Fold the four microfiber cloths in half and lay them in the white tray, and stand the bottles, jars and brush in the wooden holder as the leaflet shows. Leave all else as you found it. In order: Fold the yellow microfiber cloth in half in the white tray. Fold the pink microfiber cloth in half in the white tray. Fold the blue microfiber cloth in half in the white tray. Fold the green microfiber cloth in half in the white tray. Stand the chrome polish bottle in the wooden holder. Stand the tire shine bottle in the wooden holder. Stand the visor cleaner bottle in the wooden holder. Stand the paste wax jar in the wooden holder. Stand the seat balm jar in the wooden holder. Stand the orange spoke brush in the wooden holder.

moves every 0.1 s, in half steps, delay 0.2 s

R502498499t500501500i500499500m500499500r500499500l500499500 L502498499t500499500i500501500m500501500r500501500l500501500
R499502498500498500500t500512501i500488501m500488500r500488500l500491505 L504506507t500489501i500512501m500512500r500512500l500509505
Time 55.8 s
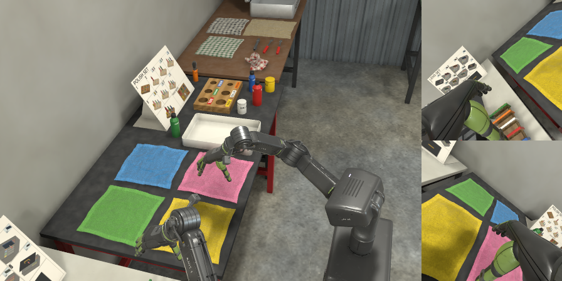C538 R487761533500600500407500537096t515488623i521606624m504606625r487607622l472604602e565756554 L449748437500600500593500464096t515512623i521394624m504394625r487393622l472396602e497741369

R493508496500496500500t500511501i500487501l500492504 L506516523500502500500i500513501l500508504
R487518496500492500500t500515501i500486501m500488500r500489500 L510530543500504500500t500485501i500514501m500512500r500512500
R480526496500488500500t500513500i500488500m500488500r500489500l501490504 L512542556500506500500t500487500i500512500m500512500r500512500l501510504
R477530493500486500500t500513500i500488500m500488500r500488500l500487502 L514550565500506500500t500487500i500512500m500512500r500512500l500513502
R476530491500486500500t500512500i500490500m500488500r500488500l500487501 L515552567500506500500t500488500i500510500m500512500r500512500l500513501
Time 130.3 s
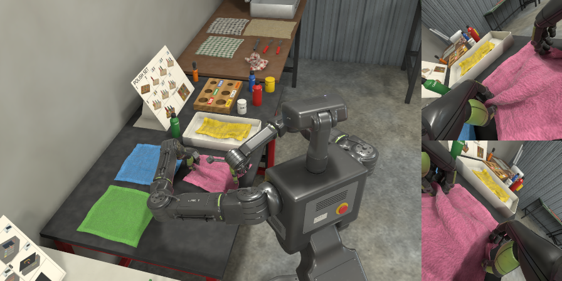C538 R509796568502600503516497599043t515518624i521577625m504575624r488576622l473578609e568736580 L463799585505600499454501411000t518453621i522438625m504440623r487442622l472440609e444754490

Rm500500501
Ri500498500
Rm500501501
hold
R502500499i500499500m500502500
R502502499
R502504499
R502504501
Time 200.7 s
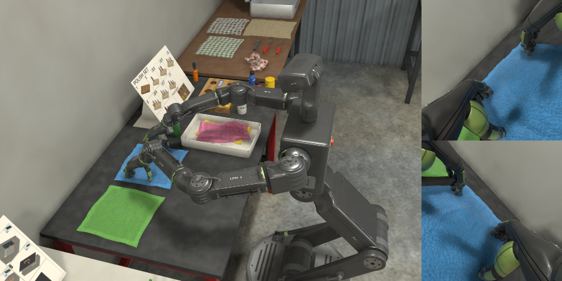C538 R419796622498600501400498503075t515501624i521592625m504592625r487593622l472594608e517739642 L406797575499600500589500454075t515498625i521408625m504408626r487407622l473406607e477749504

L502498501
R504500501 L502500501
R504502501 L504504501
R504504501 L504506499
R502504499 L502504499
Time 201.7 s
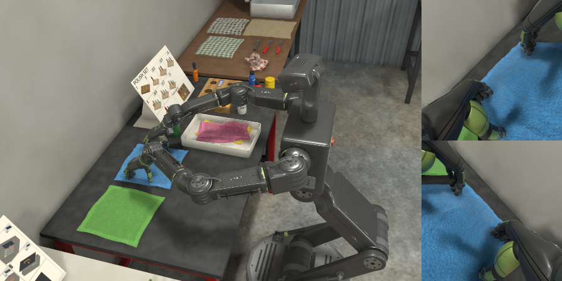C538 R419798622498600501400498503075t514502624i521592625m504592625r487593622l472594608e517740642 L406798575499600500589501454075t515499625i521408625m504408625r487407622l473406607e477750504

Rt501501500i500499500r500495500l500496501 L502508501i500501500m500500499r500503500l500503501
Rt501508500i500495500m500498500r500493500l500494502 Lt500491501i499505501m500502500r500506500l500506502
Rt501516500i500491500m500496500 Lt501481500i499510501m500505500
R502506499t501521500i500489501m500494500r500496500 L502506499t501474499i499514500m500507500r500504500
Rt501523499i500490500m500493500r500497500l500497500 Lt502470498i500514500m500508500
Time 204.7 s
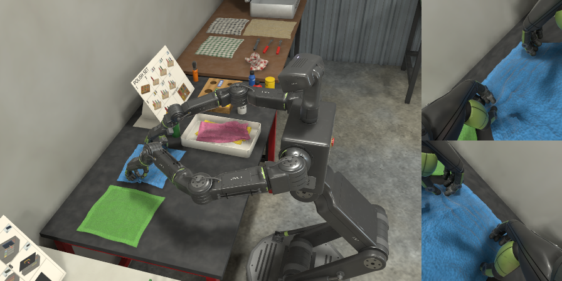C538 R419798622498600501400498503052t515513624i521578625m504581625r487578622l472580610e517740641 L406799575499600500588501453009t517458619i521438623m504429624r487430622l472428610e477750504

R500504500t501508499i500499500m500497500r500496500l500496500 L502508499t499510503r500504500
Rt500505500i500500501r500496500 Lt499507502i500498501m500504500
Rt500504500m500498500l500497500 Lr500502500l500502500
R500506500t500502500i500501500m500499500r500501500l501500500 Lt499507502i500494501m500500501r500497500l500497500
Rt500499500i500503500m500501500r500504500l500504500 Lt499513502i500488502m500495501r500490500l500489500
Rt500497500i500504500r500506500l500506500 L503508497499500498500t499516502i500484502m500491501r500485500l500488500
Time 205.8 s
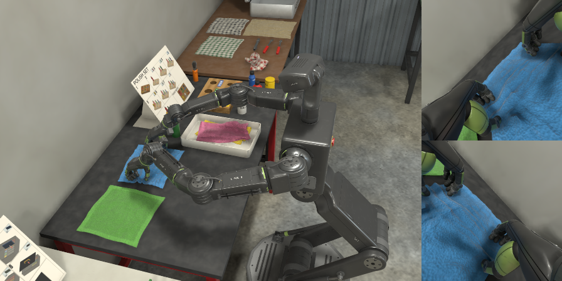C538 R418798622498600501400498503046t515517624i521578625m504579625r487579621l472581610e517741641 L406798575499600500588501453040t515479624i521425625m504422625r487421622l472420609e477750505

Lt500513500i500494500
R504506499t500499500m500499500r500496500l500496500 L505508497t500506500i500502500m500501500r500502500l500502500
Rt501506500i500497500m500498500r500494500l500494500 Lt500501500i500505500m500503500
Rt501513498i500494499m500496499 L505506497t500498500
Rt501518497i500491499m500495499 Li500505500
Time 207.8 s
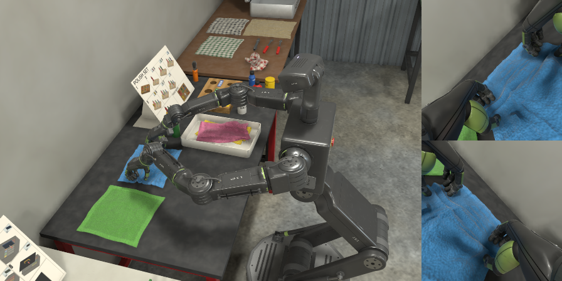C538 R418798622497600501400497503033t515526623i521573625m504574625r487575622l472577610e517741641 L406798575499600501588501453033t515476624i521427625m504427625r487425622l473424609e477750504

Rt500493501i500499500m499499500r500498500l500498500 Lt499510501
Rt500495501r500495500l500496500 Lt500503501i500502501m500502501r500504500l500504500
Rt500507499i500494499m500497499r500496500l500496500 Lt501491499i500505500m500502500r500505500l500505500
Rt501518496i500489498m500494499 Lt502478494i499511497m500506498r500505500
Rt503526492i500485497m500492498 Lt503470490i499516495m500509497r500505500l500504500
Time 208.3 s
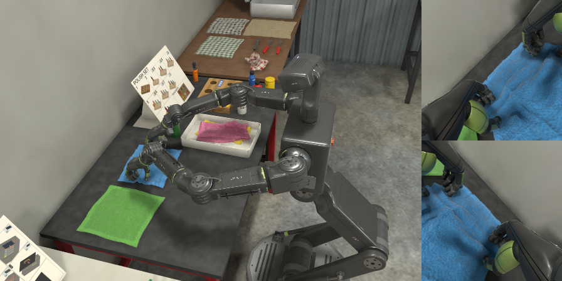C538 R418798622497600501400497503032t515525623i521572625m504573625r487570622l472573610e517740641 L406798575499600500588501453034t515478624i521428626m504428626r487429622l473427609e477750504

Rt503528490i500486496m500491497r500498500l501498499 L502506499t502475491i499515496m500509497l500503500
Rt502516494i500490497m500491498r500496500l501496499 L502504499t501489496m500507499r500503500l500504500
R506504502t500504499i500494498r500495500l500495500 L505504497t499500501i500504500r500504500l500504500
Rt499499502i500497500m500496501 L505506497t499504503i500502501m500502501r500504500l500504500
Rt499495502i500498500m500497500r500497500l500497500 Lt499507504i501501501r500504500l500504500
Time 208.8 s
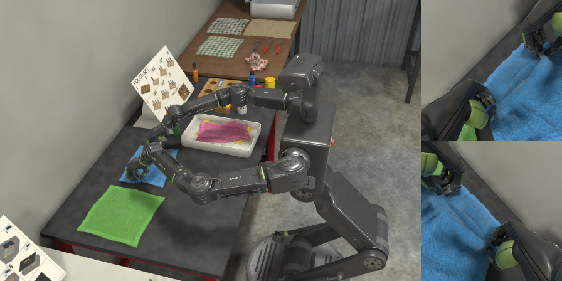C538 R418798622497600501400497503005t517544619i521563623m504567624r487565622l473567609e517741642 L406799575499600500588501453002t517454618i520438623m504436623r487435622l473433609e477751504

R506506502t499493503i500499501m500498500r500498500l500498500 Lt499508504i501500501m500501501r500503500
Rt499493503r500498500l500498500 Lt499507503l500502500
Rt499494502i500500501m500498500r500499500l500499500 Lt499508503i500499501r501500500l500500501
Rt499492503i500501501m500497501r500502500l500502500 Lt498510503i500497501m500498501r500499500l500499500
Rt500499501i500499500m500499500r500499500l500499500 Lt498513503m500500501r500497500l500497500
R506508502t500507498i500496499m500497499 Lt498515503
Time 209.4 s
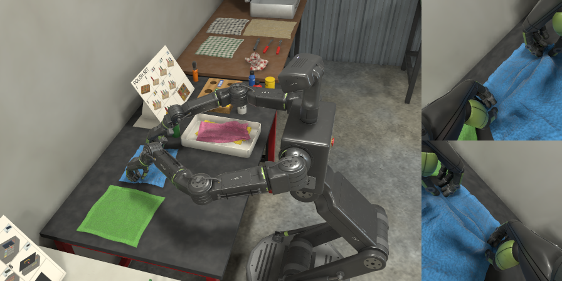C538 R418798622497600501400497503012t516537622i521562625m504566625r487562622l472564609e517741642 L406799575499600501588501453006t516459622i521439624m504436624r488439622l472437610e477750504

Rt501511497i500494498m500496499r500497500l500497500 Lt498516503i500497501
Rt501511496i500494498 L503508497t499511503r500503500l500503500
Rt502516494i500490497m500494499 Lt500496500i500503500m500502500r500504500l500504500
Rt502516493m500494498 L505508497t501484495i500509497m500504498r500504500l500504500
Lt502476490i500514495m500507497
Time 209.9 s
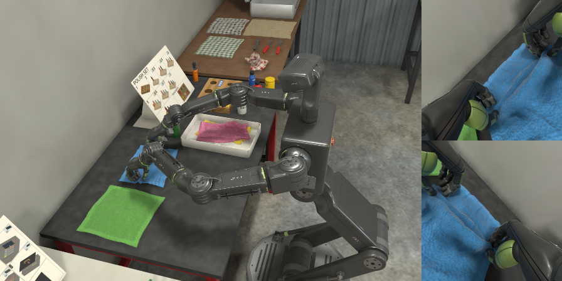C538 R418798622497600501400497503007t516541622i521560624m504565625r487560622l472562609e517741642 L406798575499600500588501453012t516465623i521438625m504437625r487439622l472437609e477750505

Rt502518492i499489496m500493498r500499500l500499500 Lt503475489i499514495m500508497r500502500l500502500
Rt503523488i499486495m500492497 Lt503479489i499512495m500507497
Rt503524487i499485494m500491497 Lt503478489i499513495m500506498r500502500l500502500
Rt503525487r500498500 Lt503478489i500514495m501506499r500502500l500502500
Ri499484494 Lm501505499r500502500
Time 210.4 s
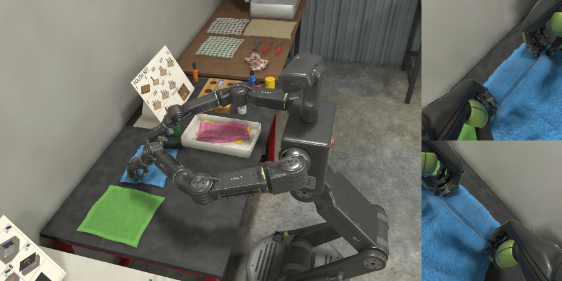C538 R418798622497600501400497503004t516542622i521560624m504563624r487560622l472561609e517741642 L406799575499600500588501453000t516456621i520442624m504443622r487442622l472440609e477751504

Rl500499500 L501506498t503477488i499515494m501505498r500502500l500502500
Rm501491497 Li498516494m500506498r500502500l500502500
Rt503525487 Lt503476488
L501508498
Ri499483494r500499500 Lt504476487i500517494m500506498r500501500l500501500
Rl501499500 L501508496t504475487r500502500
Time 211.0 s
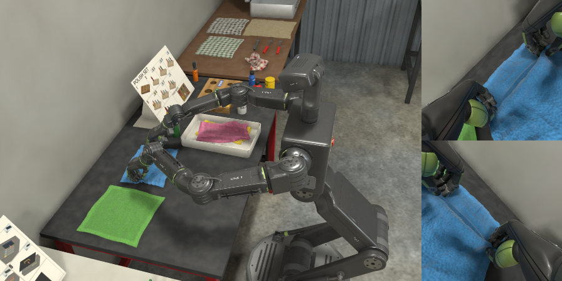C538 R418798622497600501400497503003t517543622i521560624m505562624r487558622l472560609e517741642 L406799576499600500588501453000t515456621i520442624m504444624r487445622l472443609e477751505

Ll500501500
Rt503526487m500491497r500499500 Li499518493m501507497l500501500
Lt503474486r500501500l500502500
hold
Rt503526486i499482493r500498500l500499500
Rm500490496
L502502494
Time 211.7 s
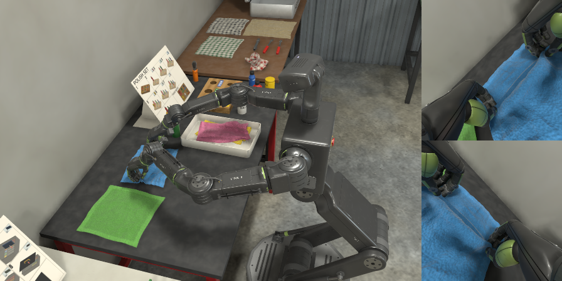C538 R418798622497600501400497503003t517543622i522560625m505562625r487557622l473558609e517741642 L406798576499600501588501453000t515456622i518443625m504445624r487448622l472446609e477751505

L502494494
Rt502527486 L499486496t503482491i502513495m500503498r500498500l500497500
L501476496t501500499i502502498m500497500r500493500l500493500
L505470497501500504500t500524503i502484501m500487501r500480501l500482501
L507470498502500509500t499533502i500480500m500480501r500477500l500476501
L509476498t499533501i501476500m500482501l500481500
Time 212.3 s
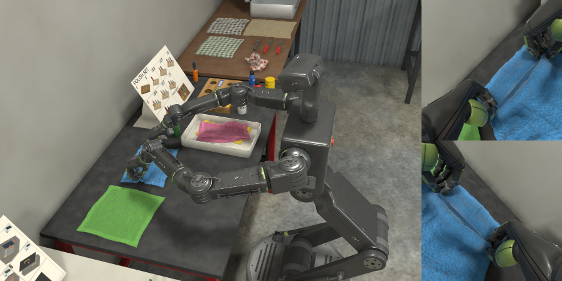C538 R418798622497600501400497503003t517542622i523560625m504562625r487556622l473558609e517741642 L406794575498600500588502453003t516459622i521440625m504441624r487440622l472439610e477749503

L511484499t500516500i500488500m500485501r500490499l501488499
L509490498t500504500m500493500r500494500l501495499
L507494498i500501500m500496500
Lt500498500i500501500m500499500r500498500
hold
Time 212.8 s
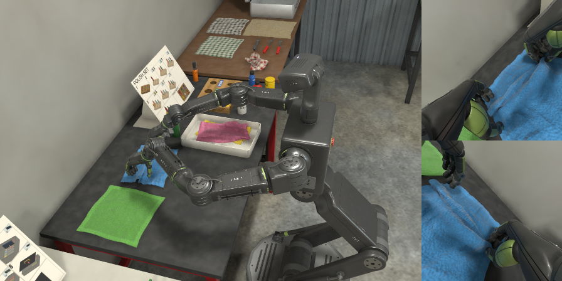C538 R418798622497600501400497503003t517543622i523560625m504562625r487556622l473558609e517741642 L408791574496600501588504453053t515488624i521419625m504420625r487420622l473418609e477748500

Lt500499500
hold
L501500502t500499500r500502500l500501500
L497504503t500494500i500503500m500501500
L494508505t500499500i500501500m499500500
L496514505t500492500i500504500m500502500
L497518503t500501500i500501500
L500518500
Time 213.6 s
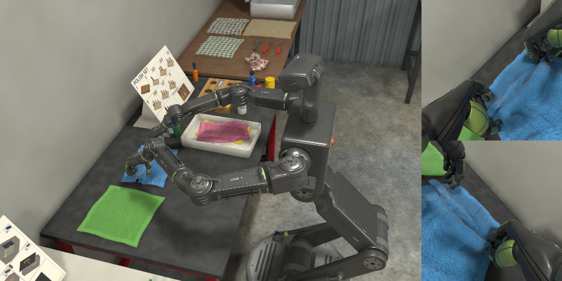C538 R418798622497600501400497503003t517543622i523560625m504562625r487556622l473558609e517741642 L407792575496600501588504453048t515484624i521421625m504420625r487421622l473419609e477749502

L502516501i500499500
L502512501
L502506501
hold
hold
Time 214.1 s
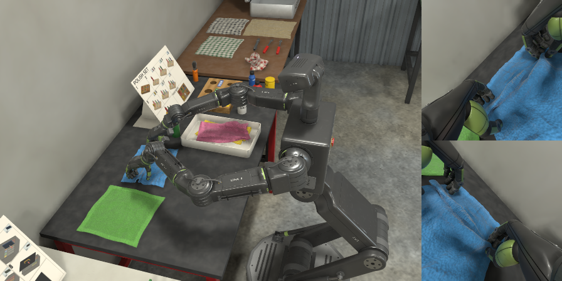C538 R418798622497600501400497503003t517543622i523560625m504562625r487556622l473558609e517741642 L407797575496600501588504453047t515484624i521422625m504422625r487421622l473419609e477751502

hold
L502500501
L500502500
L500504500
L502504501
L502504501
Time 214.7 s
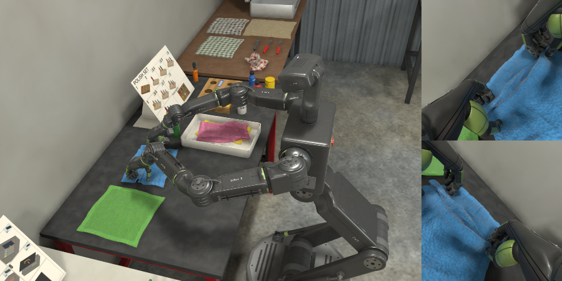C538 R418798622497600501400497503003t517543622i523560625m504562625r487556622l473558609e517741642 L407798575496600501588504453048t515484624i521422625m504422625r487421622l473419609e477751502

L502506501
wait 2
Lt500500501
L502506501
Lt500496500i500502500m500501500r500506500l500506500
Lt501488498i500506499m500503499
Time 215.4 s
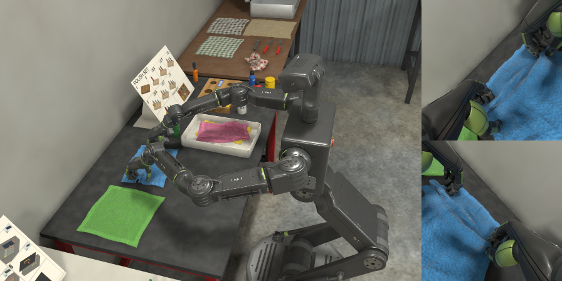C538 R418798622497600501400497503003t517543622i523560625m504562625r487556622l473558609e517741642 L406798575496600501588504453048t515485624i521422625m504422625r487421622l473419609e477751503

L502506499t502480496i500510499m500505499l500506500
Lt502479496i500510499m500505499r500503500
Lt502481496i500508499m500505499r500503500l500503500
Lt501490498i500506499m500505500r500505500l500505500
L502502501t500499501i500503500r500505500l500506500
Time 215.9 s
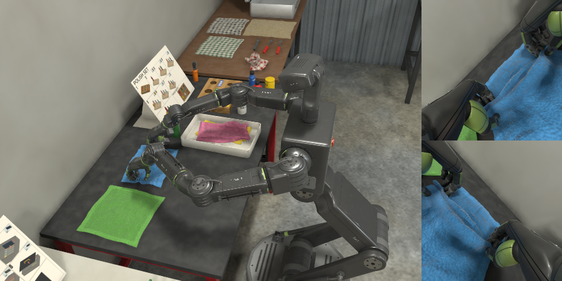C538 R418798622497600501400497503003t517543622i523560625m504562625r487556622l473558609e517741642 L407799575496600501588504453022t516466621i521432624m504427624r487428622l473426609e477752503

Lt499505502i500501500r500505500l500505500
L504504499t499506503m500503501r500504500l500504500
Lt499506502i500500501r500503500l500503500
L504506499t499506502i500499501m500502500
Li500500501m500503500r500502500l500502500
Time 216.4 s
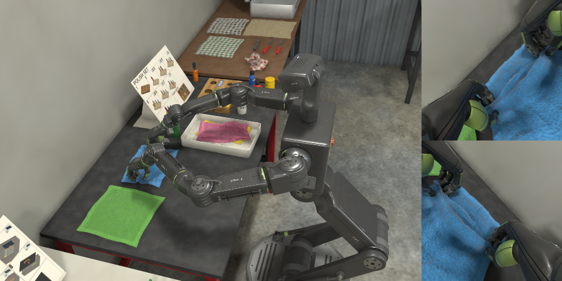C538 R418798622497600501400497503003t517543622i523560625m504562625r487556622l473558609e517741642 L406799576495600501588505453018t516466622i521434625m504430625r487435622l472433609e478752503

Li500499500r500501500l500501500
Lt499508502i500497500m500501500r500497500l500497500
Lt499511502i500495501m500499500r500493500l500493500
Li500495501r500492500l500492500
Lt499513502i500495501m500498500
Lt500514502i501495500
L502506499t500515502i501495500
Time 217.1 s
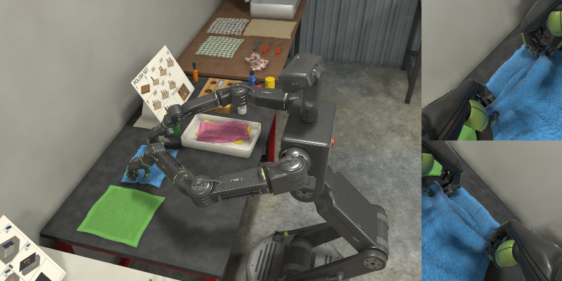C538 R418798622497600501400497503003t517543622i523560625m504562625r487556622l473558609e517741642 L406798576495600501588505453022t515468623i521432625m504430625r487429622l472427609e478752503

Lt500516502
Lt500503501i500501500m500501500r500506500l500506500
Lt500495500i499506500m500502500
Lt501487497i499510498m500504499
Lt502484496i499511498m500505499
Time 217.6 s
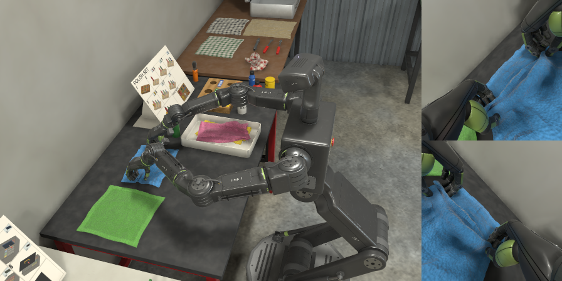C538 R418798622497600501400497503003t517543622i523560625m504562625r487556622l473558609e517741642 L406798576496600501588504453027t515471623i521429625m504429625r487432622l472431609e477752503

L502506499t502484495i500509498m500505499r500502500l500502500
Lt501488497m500505499r500502500
Li500505499m500505499r500503500l500503500
Li500506499r500503500
L502506499t500494498m500505499r500503500l500503500
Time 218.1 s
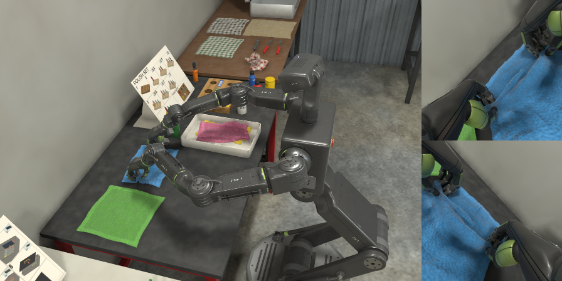C538 R418798622497600501400497503003t517543622i523560625m504562625r487556622l473558609e517741642 L406799576495600501588505453006t516457620i521437624m504433624r487436622l472434609e478752503

Lt500496499
L505506497t500498500i500504499r500502500l500502500
Lt500500501i500503500m500503500
Lt500495498i500506498m500504499r500502500l501502500
Lt501491497i500508498m500506499
Lt501490496i500509497r500502500l500502500
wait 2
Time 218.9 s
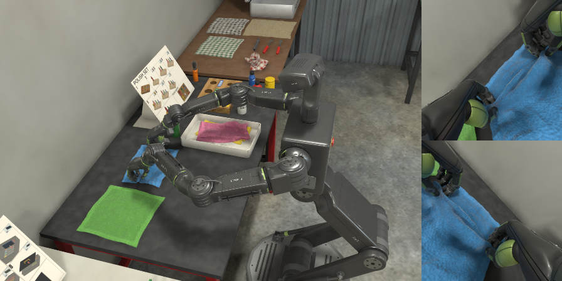C538 R418798622497600501400497503003t517543622i523560625m504562625r487556622l473558609e517741642 L406799576495600501588505453004t517456621i521438625m504436625r487441622l472439609e478752503

hold
L505508497
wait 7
R504506499 L503504497
R504502499 L503500497
R504496499 L505494497
R504488499 L505488497m501505499
R504484499 L502482499i499509498
R504480501i497481493l500499500 L502478501r500501500l500501500
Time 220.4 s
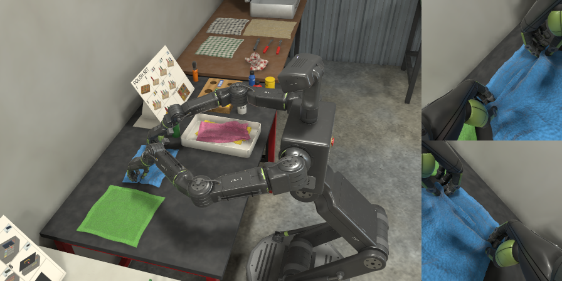C538 R418797622498600501400498503003t517543622i523560625m504561625r487556622l473558609e517740642 L407798575496600501588504453002t517456621i521438624m504438624r487442622l472440609e477751502

R504480501 L502478501t500491497i499510498m500503499
R504480501r500499499 L502480501i500510497m500504499l500502500
R504482501t503528485 L502480501t501490496r500501500
R502482501m500491497r500499500 L502482501t501489496i500511497r500502500
R502484499i500481492 L504484499m500504498l501501500
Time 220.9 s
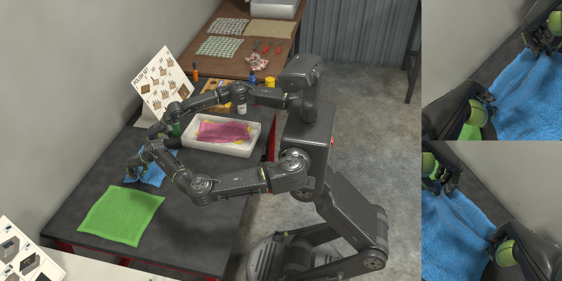C538 R418793622498600501400498503002t516542623i520560625m504560624r487556622l473557609e517738642 L406794575496600501588504453002t516456622i521439625m504440625r487443622l472441609e477749502

R504488499r500499500 L504488499
Ri499480492r500498499l500499500 Lt500488495i499511496m500505498r500501500l500501500
Rt503529485m501491496 Ll500501500
hold
hold
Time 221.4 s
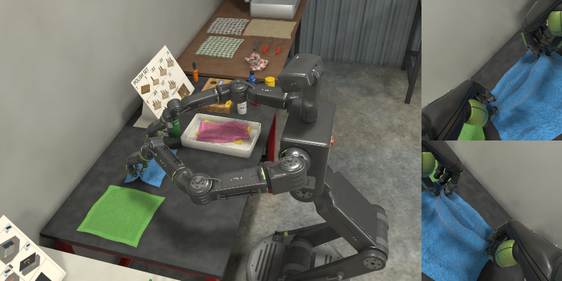C538 R418791622498600501400498503002t516542623i520560625m504559625r487555622l473556609e517736643 L407791575496600501588504453001t517456622i521440626m504441625r487445622l472442609e477748502

hold
R504486499 L502486499
R504474499 L504474499501500498500
R509460498 L507458498
R512454495 L510452495
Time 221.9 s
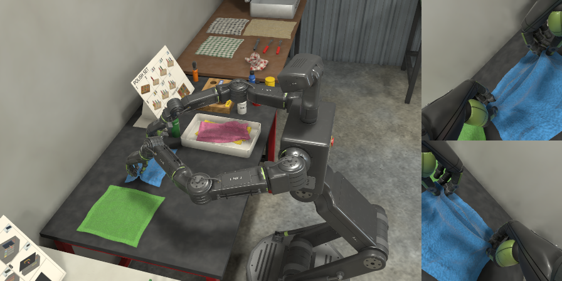C538 R419788622498600501400498503002t515542623i518560625m504559625r487554621l473556609e517735643 L407789575497600501588503453001t516456622i521440626m504441625r487445622l472443609e477747502

R517452491 L511450491
R520454487500502500500 L512452487500502500500
R524458484500504500500 L515458486500504500500
R527462481499506502500 L517462484500506500500e499478481
R532468476499508502500 L518468480500510500500e501482475
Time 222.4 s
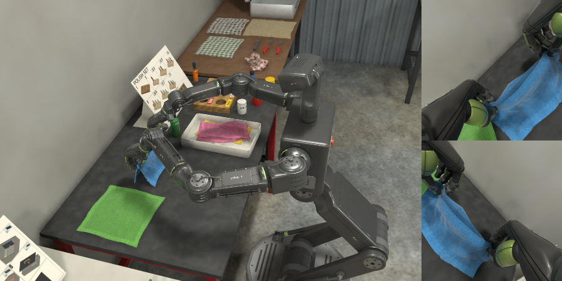C538 R423777619497600501400497505002t515542623i518560625m504559625r487554621l473556609e520728646 L409777573497600501588503452001t516456622i521440626m504441625r487445622l472443609e477743499

R537476474500512500500 L521474479500512500500
R540480472502514501500 L519480479500512500500
R540486470502514501500 L517486478500514500500
R543490469500516500500 L519490479500516500500
R543494467500518500500 L518492480500518500500
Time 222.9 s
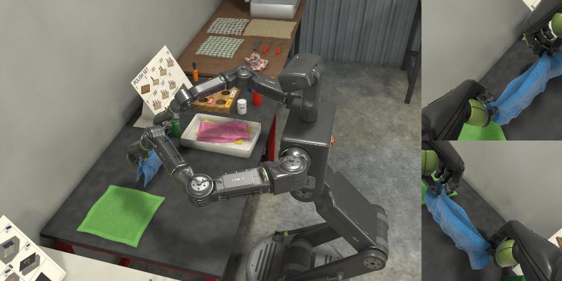C538 R432771612496600502401496515002t514542623i518560625m504559625r487554621l473556609e523721649 L414771567497600501582503443001t517456622i521440626m504441625r487445622l472443609e478740491

R543496467500518500500 L516494480502518501500
R543496467500518500500 L516496482502518501500
R543498467501518498500 L518498482500518500500t500488495
R543498467501518498500 L518498482499518502500
R543496467500518500500 L518498482499518502500
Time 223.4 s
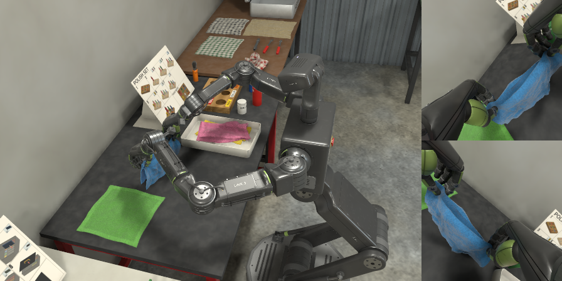C538 R443770603496600502405496532002t514542623i518560625m504560625r487554621l473556609e523717648 L418770562497600503571504430001t517456622i521439626m504441624r487445622l472443609e479742483

R544498465500518500500 L518496482500518500500i500512496
R544498465500518500500 L519496485500518500500
R541498466500518500500 L519498485500518500500
R541496466500518500500 L519498485500518500500r500501500
R542498465500518500500 L519496485500518500500
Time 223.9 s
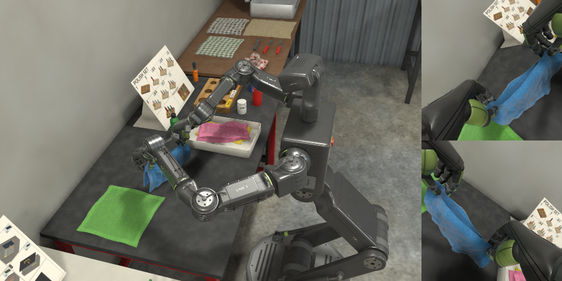C538 R454770593496600503412495548002t513542623i518559625m504560625r487554621l473556609e521714643 L422770557497600503558505419001t518456622i522440626m504442624r487445622l472443609e481743478

R542498465500518500500 L519496485500518500500
R540498464501518498500 L520498487500520500500
R540496464501518498500 L520498487500520500500
R540496464500518500500 L520496487500518500500
R540498464500518500500 L520496487500518500500
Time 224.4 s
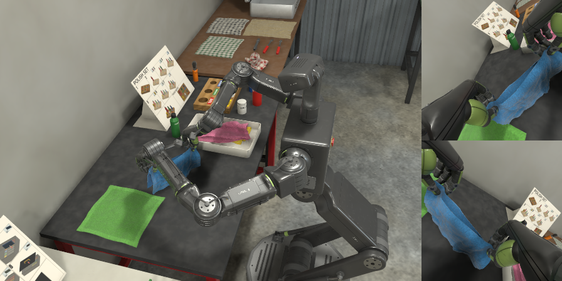C538 R464770583497600504422495562002t513542623i518559625m504560625r487554621l473556609e518711634 L427770553497600504543505410000t518456622i522440626m504442624r487446622l472443609e483744473

R539498461500518500500 L522496488500518500500l500501500
R539498461500518500500t507530484 L523498486500518500500
R538498463500518500500 L522498488500518500500
R531498472500516500500 L517496491500514500500
R522496482500510500500 L512496493500510500500
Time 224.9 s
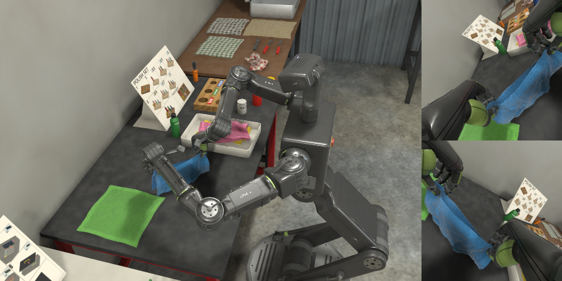C538 R474770572497600505433495574002t512542623i518559625m504560625r487554621l473556609e516711623 L432770549498600505527505404000t519456622i522440626m504442624r487446622l472444609e485746470

R513498491
R507498498501502498500 L504498501
hold
hold
hold
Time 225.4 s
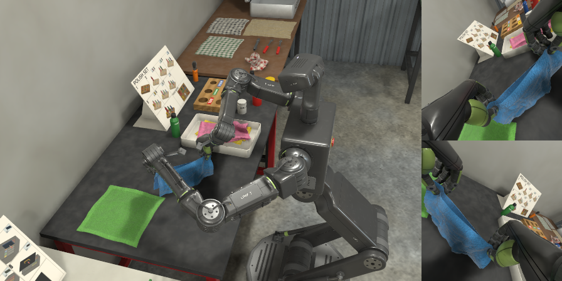C538 R477769569498600505437495578002t512542623i519559625m504561625r487554621l473556609e515711619 L434770548498600505522505403000t519456622i522439626m504442624r487446622l472444609e485746469

hold
hold
hold
hold
hold
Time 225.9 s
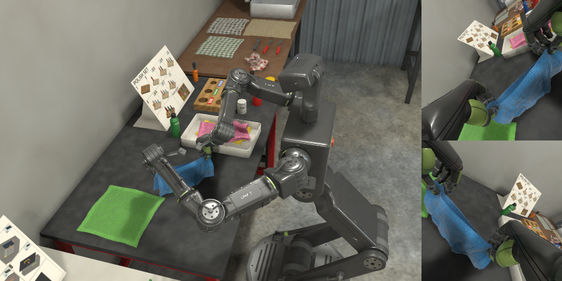C538 R477769569498600505437495578002t512542623i519559625m504561625r487554621l473556609e515711619 L434770548498600505523505403000t519456622i522439626m504442624r487446622l472444609e485746469

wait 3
R502506501499500502500 L504504501499500502500
R502512501 L504510501e501498496
R502514501 L504514501
R500514500498500501500 L503512503
hold
hold
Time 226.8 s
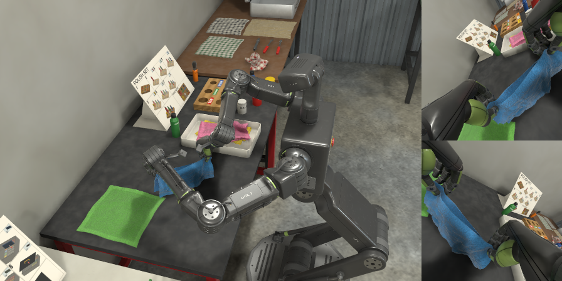C538 R477773569497600504437495578002t512542623i518559625m504561625r487554621l473556609e515712619 L434773548498600505523505403000t519456622i522439626m504442624r487446622l472444609e486746468

hold
hold
L504498501
hold
B499502495
B498506485
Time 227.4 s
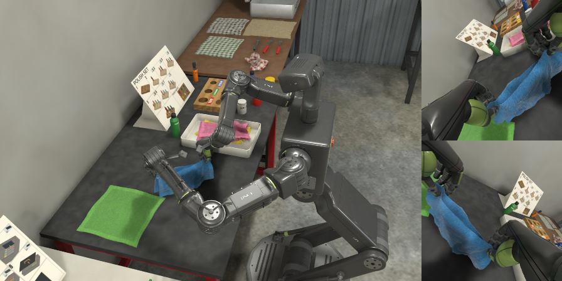C538 R477773569497600504437495578002t512542623i518559625m504561625r487554621l473556609e515713620 L434773548498600505522505403000t519456622i522440626m504442624r487446622l472444609e486746468

B496511473
B495516463
B494520453
B493523444
Rl500499500 B491526436
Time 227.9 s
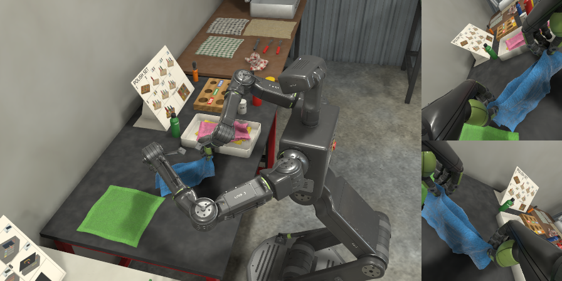C538 R479773574498600504446495584002t511542623i519559625m504561625r487554621l473556609e522713619 L434773558498600505512505401000t519456622i522440626m504442624r487446622l472444609e477746472

B491529430
B491531426
B491532423
B490533422
Ri501481492m500489495 Lt498488495 B490532422
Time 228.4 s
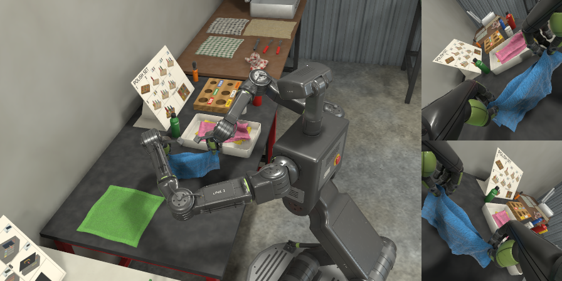C538 R486773584499600505470495595002t511542623i519559625m504561626r487555621l473555609e540713617 L439773580500600505485505401000t519456622i522440626m504443624r487446622l472444609e457746487

Rr501498500 B491531424
B492530428
B492528434
B492524441
B493520450
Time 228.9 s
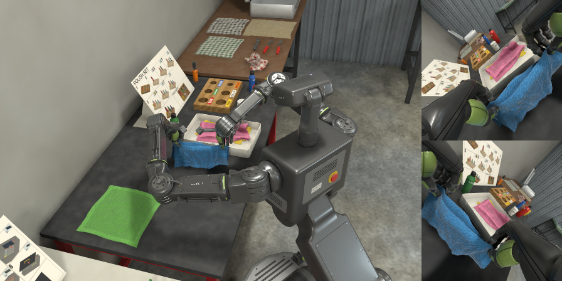C538 R496773592500600505498495600002t510542622i518558625m504561626r487555622l473555609e557713609 L450773602501600505458505409000t519456622i522439626m504443624r487446622l472444609e442746507

B494517459
B496513469
B497508480
B499503492
B506494499
